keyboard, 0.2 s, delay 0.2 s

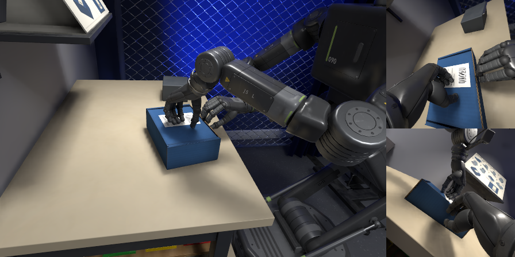R 82 387 696, -68 69 -23, -61 -72 -33, 16, tips 15 31 125, 21 62 126, 5 62 125, -12 62 122, -28 65 109. L 7 345 632, 7 100 2, 74 -4 -67, 30, tips 15 -24 124, 21 -70 125, 3 -69 124, -13 -71 121, -27 -72 109. Base. Camera 1234, 4 50 86, 100 -8 0

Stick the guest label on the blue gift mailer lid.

L> d18 f1 w7
